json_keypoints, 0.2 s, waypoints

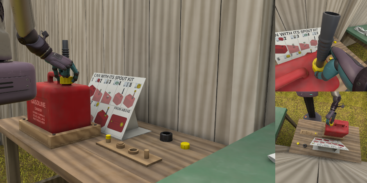R 548 324 269, 38 26 -89, 55 -83 -1, 50, tips 14 12 124, 23 77 126, 5 77 125, -10 43 56, -22 42 51. Base. Camera -177 -590 390, 80 58 -16, 59 -81 0
{"arm": {"points": [502.5, 292.4, 375.6, 528.7, 353.1, 269.6, 567.4, 295.1, 268.8], "thumb": [14.3, 12.3, 124.1], "index": [23.2, 77.0, 125.6], "middle": [5.4, 77.0, 125.0], "ring": [-9.9, 43.0, 55.8], "little": [-21.6, 41.6, 50.7]}, "base": [0.0, 0.0, 0.000]}

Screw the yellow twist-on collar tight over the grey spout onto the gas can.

{"arm": {"points": [490.3, 323.5, 373.6, 543.5, 354.3, 267.0, 545.3, 299.5, 266.2], "thumb": [18.1, 31.5, 121.6], "index": [22.6, 67.9, 124.3], "middle": [6.3, 68.7, 123.3], "ring": [-10.0, 43.2, 55.6], "little": [-21.2, 41.6, 50.7]}, "base": [0.0, -0.2, 0.000]}
